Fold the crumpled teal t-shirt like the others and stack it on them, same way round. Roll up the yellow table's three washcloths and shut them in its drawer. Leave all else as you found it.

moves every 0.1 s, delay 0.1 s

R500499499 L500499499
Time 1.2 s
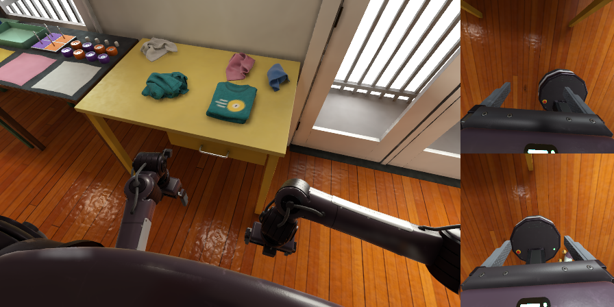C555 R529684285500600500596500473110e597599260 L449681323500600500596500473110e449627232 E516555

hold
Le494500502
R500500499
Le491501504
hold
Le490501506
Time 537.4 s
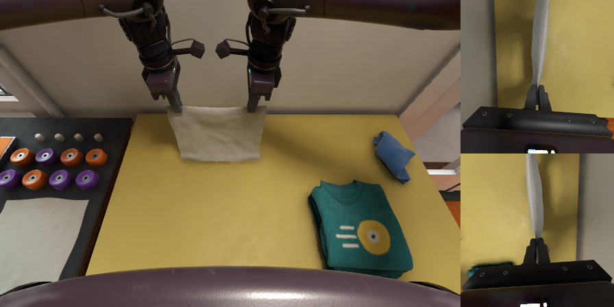C557 R515606351490599501500499600004e575522298 L467607351510599500500500400004e414522292 E500556

R500508476504500500500e516501496 L500508476503500500500
R501509475503500501500e515504497 L501509476503500500500
R501516475503500501500e514507498 L501516475503500500500
R501524474503500500500e512511500 L500523473503500500500
R500526473503500500500e510518503 L500526473503500500500
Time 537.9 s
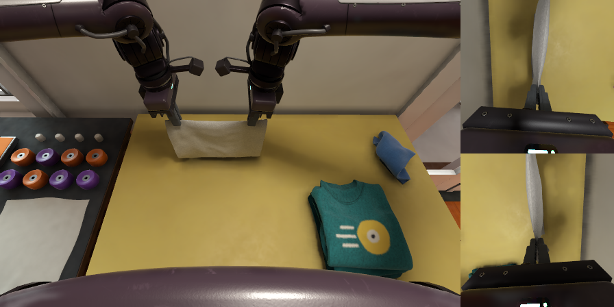C557 R515613339489599507500493600004e585525296 L467613339510599506500506400004e404526288 E500556

R500526473503500500500 L500526473503500500500e487517498
R500525473503500500500 L500525473503500500500
R500525473503500500500 L500525473503500500500
R501525472503500500500 L500525473503500500500
R501525472502500500500 L501524473503501500500
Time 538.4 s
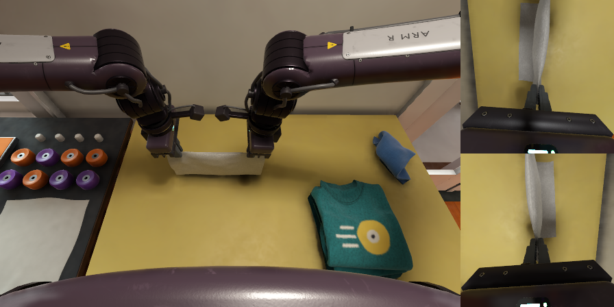C557 R515628324489599512500488599004e589533297 L467628324510599511500511401004e398534286 E500556

R500525473502500500500 L500524473503501500500
R500524474503500500500 L500525473502500500500
R501524473503500500500e496512504 L500525473502500500500e499511502
R501524473e494512505 L501523473503500500500e500510502
R500521475 L501520475501500500500
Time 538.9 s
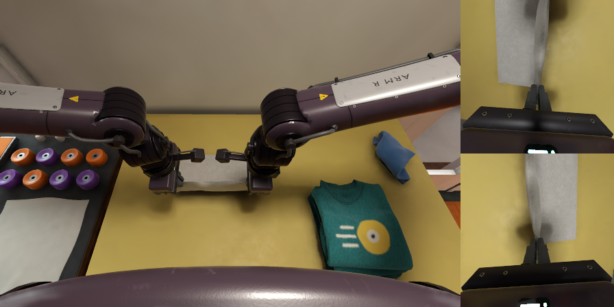C557 R515642310490598516500483599004e587539300 L468642310510598516500516401004e396540287 E500556

R500517477499500500500 L500517477499500500500
R501516478498500500500 L500516478498500500500
R501515479498500500500 L500515479497500500500
R500510483495500500500 L500511483495500500500e498513500
R500506488492500500500 L500506489493500500500e497514499
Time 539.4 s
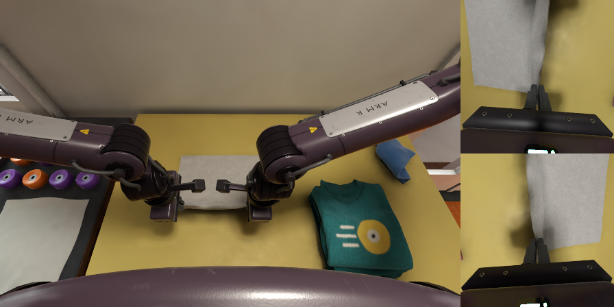C557 R515651299490598514500486599004e586545302 L468650299510599513500513401004e396545288 E500556

R500505492491500500500 L500504492491500500500e500509501
R501505493491500500500 L501504492491500500500e502503502
R501502495 L501503494494500500500
hold
hold
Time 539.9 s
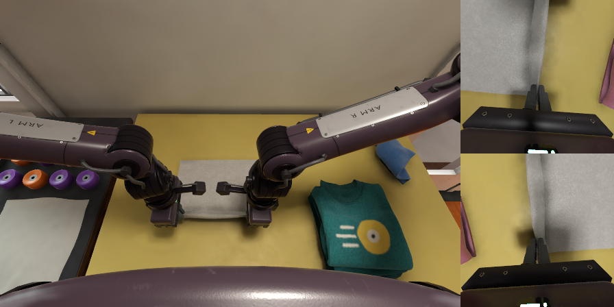C557 R515654294490599500500500600004e586548301 L467654294510599499500499400004e396549288 E500556

hold
R500498501494500501500 L500497501495500500500
R500496504489500501500 L500495503491500500500
R500495505488500500500 L501494505489500500500
R500495505488500500500 L501495505488500500500
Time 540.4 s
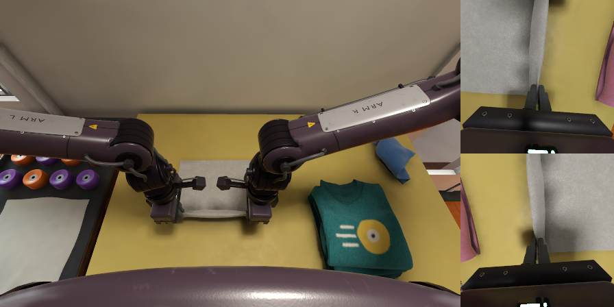C557 R515653296489599492500508600004e587548301 L467653295510599493500493400004e396549289 E500556

R501497505487500500500 L500497505487500500500
R501499506485500500500e492500504 L500499505485500500500
R500500507484500500500 L501500506484500500500
R500500507484500500500 L500500507484500500500
R501501506485500500500 L500501506485500500500
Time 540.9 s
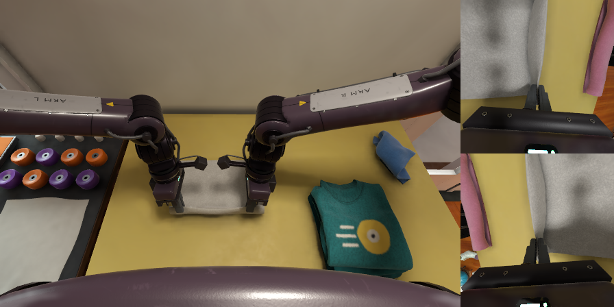C557 R515652300489593464500536593004e582549303 L468652299511593464500464407004e404550294 E500556

R501502505486500500500 L500502505486500500500
R500503505487500500500 L500503505487500500500e526504514
R500503505488500500500 L501502505488500500500
R500501503492500500500 L501500503493500501500
L500500500
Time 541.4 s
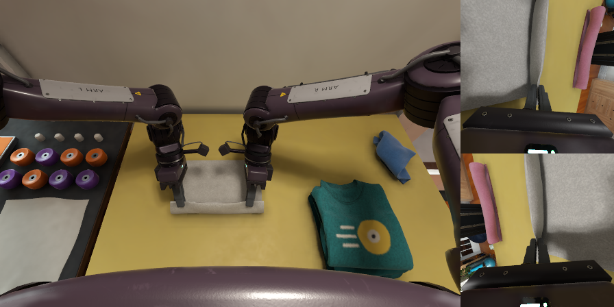C557 R515653303489581443500557582004e574552305 L468653302511582443500443418004e414552300 E500556

L500500498500501500500
hold
hold
hold
hold
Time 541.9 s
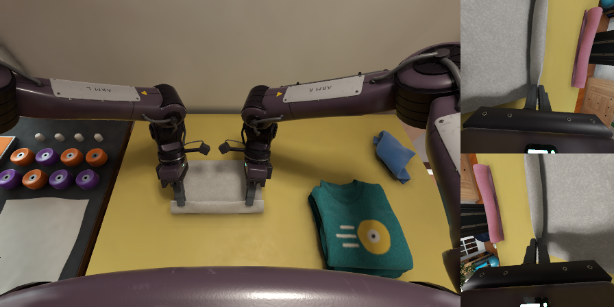C557 R515653303489580441500559581004e573553306 L468653303510581442499442419004e416552301 E500556

L500499499
hold
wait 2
R501501501496500500500 L500501501495499500500
R502503504491500500500 L500504504491499500500
R501505505489500500500 L501505505489500500500
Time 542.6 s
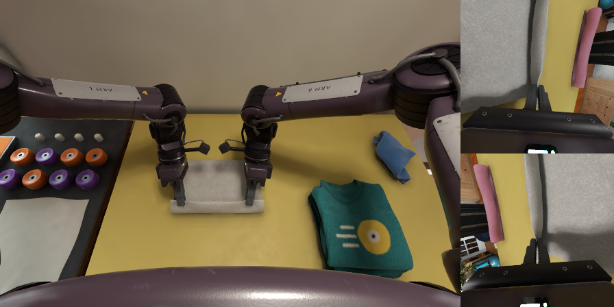C557 R515653304489579439500561579004e571553306 L467653303510579440500439421004e417553301 E500556

R501505505490500499500 L500505505489500500500e538509510
R501505504492499499500 L500505504491500501500e539507509
R500504504494500500500 L501504504494500501500e535506506
R500502502 L501502503497500500500
R500500500499500500500
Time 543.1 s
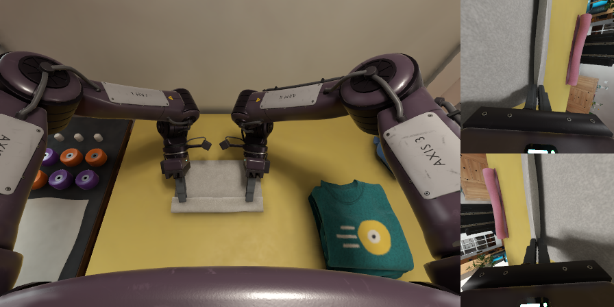C557 R515656307490567427500574568004e556558306 L468656306510567427501426433004e434557305 E500556

R501500498
hold
hold
hold
R501499497 L500499497
hold
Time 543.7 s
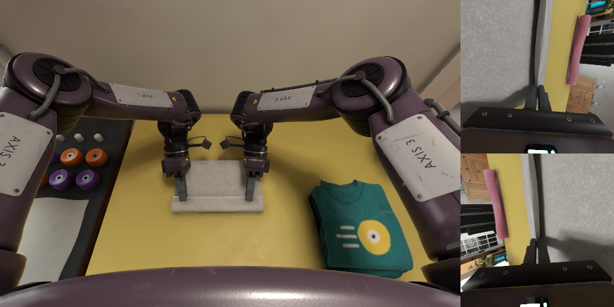C557 R515657307490567426500574567004e554559306 L468656307511567426500426433004e436557306 E500556

hold
hold
R500501498502500500500 L500500498502500500500
R500502498506500501510 L500501498506500500510
R501501498509500501504 L500501498509500500504
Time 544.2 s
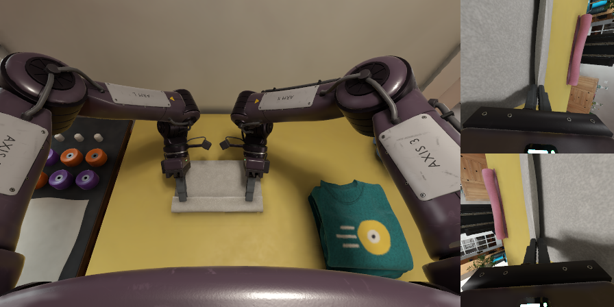C557 R515657307489570429500571570004e558559306 L468657306511570429500429430004e432556305 E500556

R501499499511500500508 L500500499511500500508
R500499499512500500500 L500499499512500500500
R500499499513500500507 L500499499513500500506
R501499499514500500500 L500500500514500500500
R500500500515500500505 L500500500515500500512
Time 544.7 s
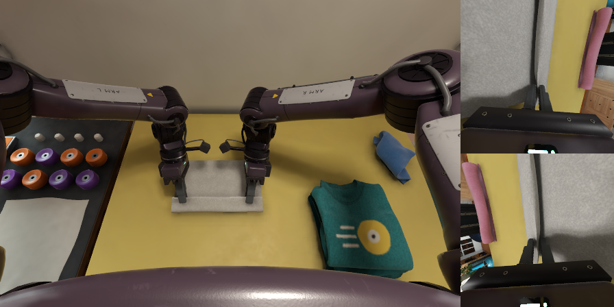C557 R515657307490585448500553585015e573555305 L467657307510584447500447415016e417552301 E500556

R500501500515500500500 L501501500515500500500
R500501500515500500503 L501501500515500500504
R500500501515500500500 L500500501515500500500
R501500501515500500504 L500500501515500500503
R501500501514500500500e509493498 L500500501515500500500
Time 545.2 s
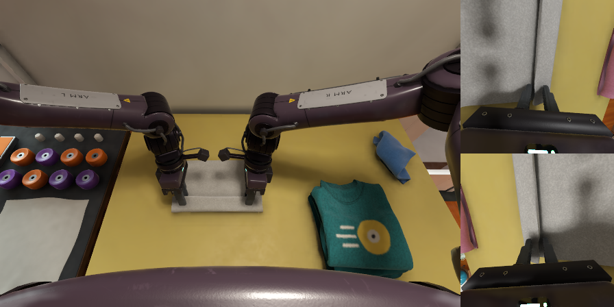C557 R515658308490595471500529596026e581552303 L467658308510595471500471404026e408550296 E500556

R500500501514500500504 L501499501514500500505
R500499502514500500500 L500499501513500500500
R500499501513500500500 L500500501513500500500
R501498501508500500500 L501498501509500499500
R501497501504500500503 L500497501504500500500e499497499
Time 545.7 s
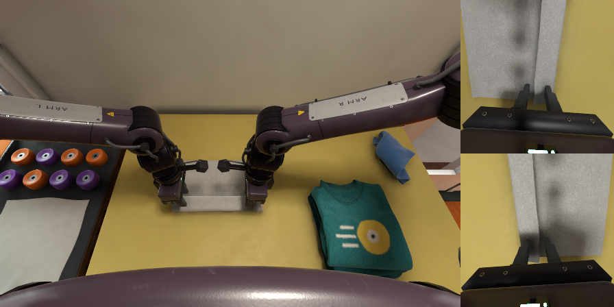C557 R515658309490599496500504600030e585550302 L468658309511599497500497400031e400549292 E500556

R500497501503500500500 L500496501503500500500e501496500
R500496501 L501496501502500500503
R500496500501500500500 L500496500501500500500
R501496500 L500496500
R501496500 L500496500
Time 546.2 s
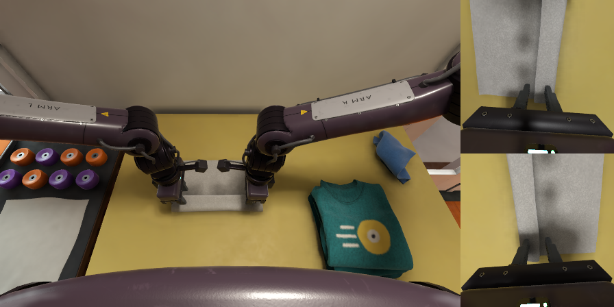C557 R515656310490599500500500600033e585549302 L467656310511599500500500400031e400547291 E500556

R500496500 L500496500
hold
hold
L501499499
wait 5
R500499500 L500500500
hold
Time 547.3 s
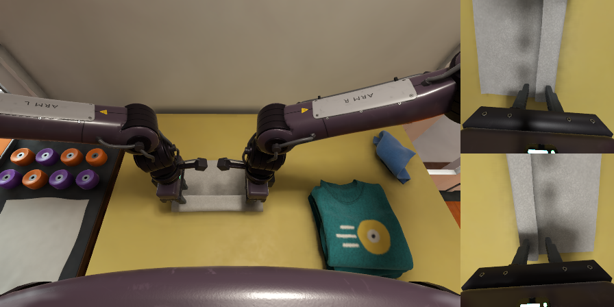C557 R515655310490599500500500600033e586548302 L468655310511599500500500400034e400547291 E500556

hold
hold
R501497500 L501496500
R501494501 L501493501
R501493501501500501500 L501492501
R501493503 L501493502
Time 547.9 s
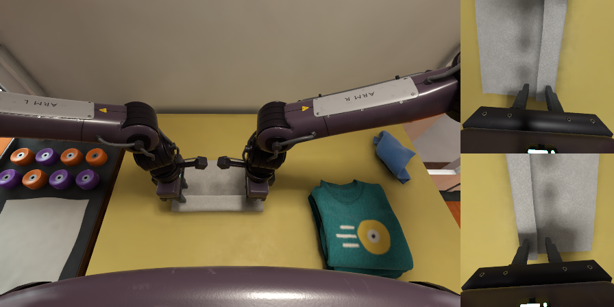C557 R515653311490599500500500600033e586547301 L468653311511599500500500400034e400546291 E500556

R500495515499500500500e494494502 L500495514
R500498528498500500503 L500498527498500500500
R500499534498500500500 L500499533
R501500535498500500500 L501500533498500500500
R501503535498500500500 L501503533498500500500
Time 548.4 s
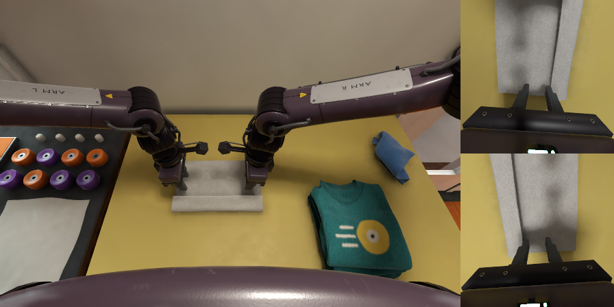C557 R515653322489599498500502600033e584546302 L468652321511599498500498400034e403546293 E500556

R501507535498500500500 L501507533498500500500
R500509536498500500500 L500509534498500500500e525505514
R500509534e474507506 L500509532
R500505521500500500500 L501504519500500500500
L500500504
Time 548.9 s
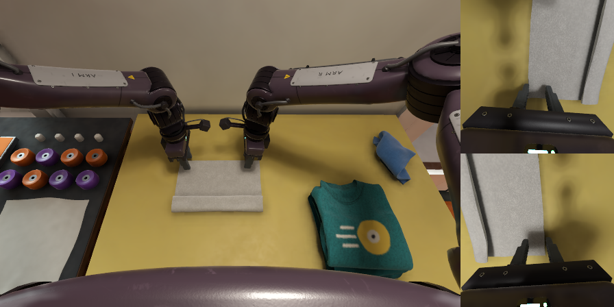C557 R515657343489599493500507600036e572549305 L468656341511599493500493400034e415548299 E500556

L500499498
hold
R501501499 L501501499
R501509496499500500500 L500509499499500501500
R500515492 L500515497
